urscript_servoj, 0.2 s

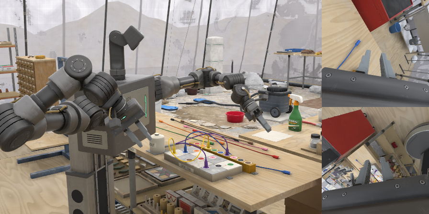R joints 146 85 -96 138 -79 36 34, 358 -362 323, 37 47 -80, -70 -42 -57, 24. L joints 99 69 -95 115 -45 -14 -29, 603 352 199, 70 -31 -65, 10 -85 51, 24. Torso joints 732. Base. Camera 882 -1325 659, -42 88 -21, 90 43 -2
servoj([2.5494, 1.4867, -1.6811, 2.4042, -1.3833, 0.6229, 0.5867]) # right
rq_move(199) # right
servoj([1.7248, 1.1984, -1.6614, 2.0156, -0.7863, -0.2496, -0.5118]) # left
rq_move(199) # left
set_torso([0.732])
set_base([0.000, 0.000, 0.0000])

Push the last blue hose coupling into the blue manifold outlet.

servoj([1.6257, 1.1619, -1.7000, 1.9613, -0.6190, -0.3556, -0.8454]) # left
set_base([0.000, 0.000, -0.0001])
